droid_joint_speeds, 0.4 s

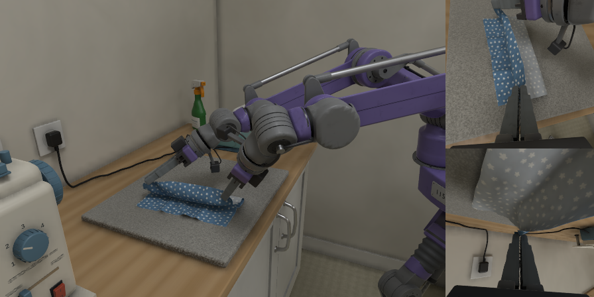R joints 4 56 101 -8 25 15, 846 -256 81, 83 -12 -55, 20 98 8, 2. L joints -13 54 93 33 65 136, 686 -113 82, 19 -57 -80, -75 -61 25, 2. Torso joints 275. Camera 900 514 457, -29 -88 -37, -95 32 -2

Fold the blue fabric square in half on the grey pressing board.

[-0.01, 0.13, -0.01, -0.02, 0.00, 0.03, 0.96, 0.02, 0.04, 0.07, 0.01, 0.01, -0.02, 0.96, 0.000]
